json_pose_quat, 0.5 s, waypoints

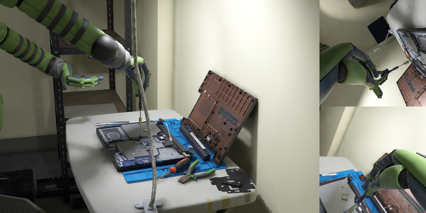R 647 -344 198, 27 24 -93, 73 58 36, 1, tips 17 33 147, 24 49 142, 6 50 141. L 532 -168 201, 90 -43 0, 43 90 1, 26, tips 15 -20 147, 23 -62 144, 7 -62 144. Camera 354 -1687 597, 25 92 -31, 97 -26 0
{"right": {"position": [0.647, -0.344, 0.198], "rotation": [0.072, 0.424, 0.887, 0.171], "gripper": 0.001, "thumb": [0.017, 0.033, 0.147], "index": [0.024, 0.049, 0.142], "middle": [0.006, 0.050, 0.141]}, "left": {"position": [0.532, -0.168, 0.201], "rotation": [0.689, 0.159, 0.690, -0.154], "gripper": 0.026, "thumb": [0.015, -0.020, 0.147], "index": [0.023, -0.062, 0.144], "middle": [0.007, -0.062, 0.144]}}

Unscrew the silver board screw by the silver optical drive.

{"right": {"position": [0.646, -0.343, 0.201], "rotation": [0.104, 0.576, 0.796, 0.156], "gripper": 0.000, "thumb": [0.017, 0.047, 0.145], "index": [0.021, 0.038, 0.137], "middle": [0.006, 0.043, 0.138]}, "left": {"gripper": 0.027, "thumb": [0.015, -0.020, 0.146]}}
